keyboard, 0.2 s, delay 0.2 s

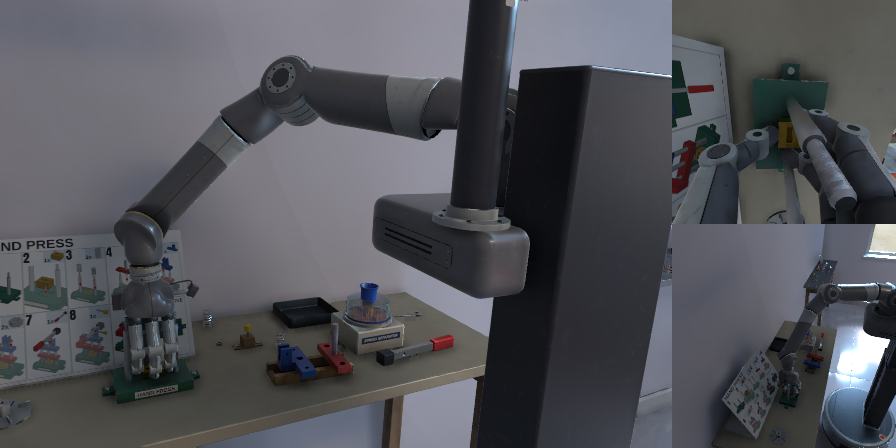R -350 511 989, 5 100 -4, 46 -6 -88, 28, tips 0 -19 175, 30 16 177, 0 32 180, -30 8 174. Base. Camera 558, 1 20 98, 100 -5 0

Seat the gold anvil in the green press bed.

> z28 thumb 0 -7 0 index 0 2 0 middle 0 0 -1 ring 0 11 1
